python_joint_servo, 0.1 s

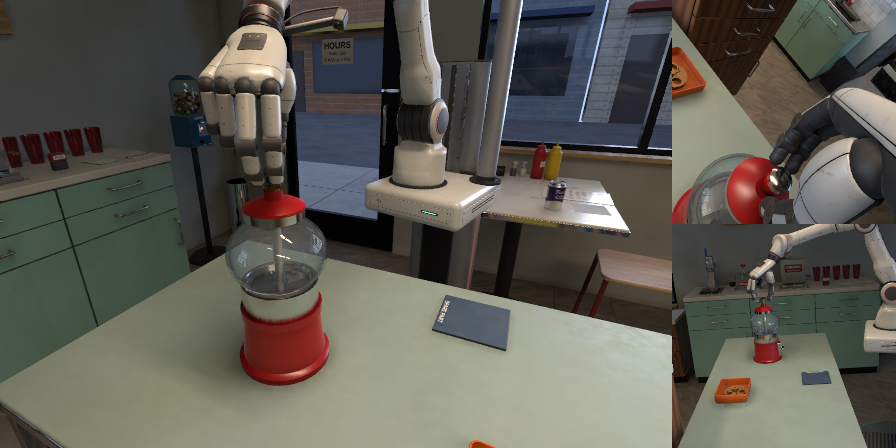R joints -1 15 92 15 53 -65, 689 99 328, 0 -1 -100, 80 59 -1, 38, tips 21 36 176, 34 95 177, 9 96 177, -14 57 94, -30 55 85. Torso joints 589. Base. Camera 1019 505 450, -70 -61 -38, -65 76 -1
arm.servo_j([-0.010, 0.258, 1.603, 0.254, 0.928, -1.141])
arm.gripper.move(0.038)
arm.move_thumb(0.021, 0.036, 0.176)
arm.move_index(0.034, 0.095, 0.177)
arm.move_middle(0.009, 0.096, 0.177)
arm.move_ring(-0.014, 0.057, 0.094)
arm.move_little(-0.030, 0.055, 0.085)
torso.move(0.589)
base.move(0.000, 0.000, 0.000)

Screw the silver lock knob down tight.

arm.servo_j([0.033, 0.346, 1.487, 0.301, 1.154, -1.510])
arm.move_thumb(0.022, 0.036, 0.176)
arm.move_ring(-0.014, 0.058, 0.093)
arm.move_little(-0.030, 0.055, 0.084)
